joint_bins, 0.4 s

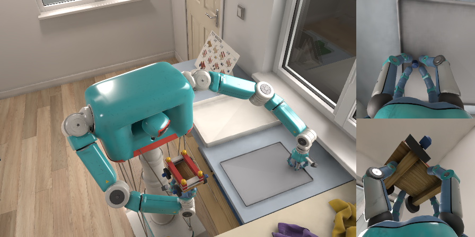R joints 44 1 -68 57 42 106 117, 384 0 363, 0 0 100, 100 0 0, 93, tips 0 -53 123, 39 0 123, 0 53 123, -42 0 123. L joints 32 66 -53 52 -93 62 -62, 405 633 17, 0 1 -100, 66 -76 -1, 24, tips 0 19 123, 18 0 123, 0 -19 124, -19 0 123. Torso joints 534. Base. Camera 919 -254 1203, -66 31 -68, 48 88 -6

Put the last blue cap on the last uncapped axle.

128 128 128 128 128 128 128 159 128 128 128 128 128 128 128 128 128 128 128 128 128 128 128 128 128 128 128 20 128 121 128 122 128 128 128 135 128 134 128 128 128 128 128 128
